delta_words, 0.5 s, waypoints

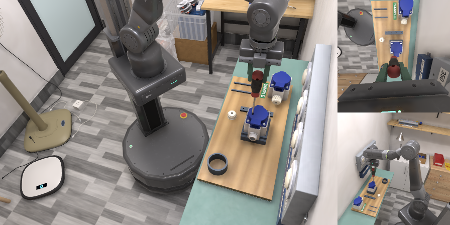R 174 638 629, -1 100 0, 95 1 -30, 31. Base. Camera 1750, -11 77 63, 99 15 0

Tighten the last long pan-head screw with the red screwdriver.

R right 49 up 1 away 21 ccw 19 close 31 B500500500
